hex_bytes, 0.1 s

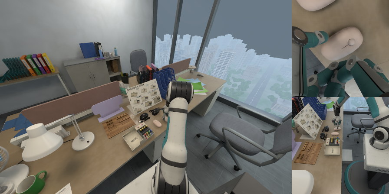R 210 741 667, 0 100 0, 67 0 74, 82, tips 0 -45 147, -20 7 91, 30 41 147, -30 41 147, 14 4 118. Base. Camera 1551, 0 60 80, 100 0 0

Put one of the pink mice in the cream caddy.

80480482C8008008007AE800800800800800800800800800800800800800800800800800800
